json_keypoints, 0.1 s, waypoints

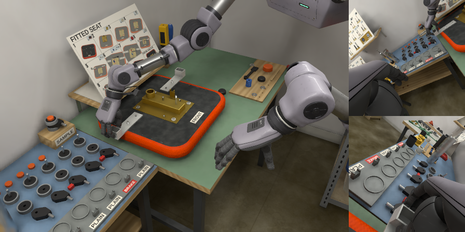R 646 -224 76, -7 -4 -100, 84 53 -8, 24, tips 15 27 124, 22 66 125, 5 66 125, -12 43 55, -28 40 51. L 475 325 325, 6 7 -100, -74 67 0, 96, tips 15 12 123, 26 -105 124, 5 -106 125, -16 -106 122, -40 -102 103. Base. Camera 859 734 893, -35 -71 -62, -89 46 -3
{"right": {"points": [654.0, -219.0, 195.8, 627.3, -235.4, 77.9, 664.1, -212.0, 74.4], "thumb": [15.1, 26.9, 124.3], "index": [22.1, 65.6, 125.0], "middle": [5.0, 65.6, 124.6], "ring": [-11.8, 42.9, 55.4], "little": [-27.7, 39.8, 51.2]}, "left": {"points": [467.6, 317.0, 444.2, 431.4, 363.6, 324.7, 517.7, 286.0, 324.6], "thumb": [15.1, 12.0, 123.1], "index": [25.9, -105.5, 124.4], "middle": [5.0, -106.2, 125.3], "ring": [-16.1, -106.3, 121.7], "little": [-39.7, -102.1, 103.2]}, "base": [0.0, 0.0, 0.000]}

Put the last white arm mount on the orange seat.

{"right": {"points": [655.4, -219.2, 195.7, 633.7, -232.5, 77.5, 659.4, -216.1, 74.8], "thumb": [15.1, 25.9, 124.2], "index": [22.1, 64.7, 125.0], "middle": [5.0, 64.6, 124.7], "ring": [-11.5, 41.7, 56.6], "little": [-27.5, 39.8, 51.1]}, "left": {"points": [468.8, 317.7, 444.6, 432.5, 363.7, 324.9, 518.5, 285.9, 325.1], "thumb": [15.0, 11.9, 123.1], "index": [25.9, -105.4, 124.4], "little": [-39.7, -102.0, 103.2]}, "base": [-0.4, 0.1, 0.000]}
